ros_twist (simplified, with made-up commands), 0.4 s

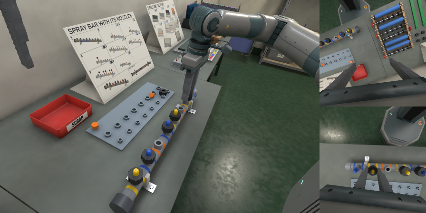R 489 -289 93, 0 0 -100, -12 99 0, 33. L 594 220 319, 0 0 -100, 0 100 0, 128. Base. Camera 243 244 470, 45 -65 -61, -77 -63 10

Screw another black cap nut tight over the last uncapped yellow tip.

right_twist: {linear: {x: 0.000, y: -0.001, z: 0.001}, angular: {x: 0.00, y: 0.00, z: -2.08}}
right_gripper: {position: 0.023}
left_twist: {linear: {x: 0.000, y: -0.001, z: 0.000}, angular: {x: 0.00, y: 0.00, z: 0.00}}
left_gripper: {position: 0.128}
cmd_vel: {linear: {x: 0.000, y: 0.000}, angular: {z: 0.000}}
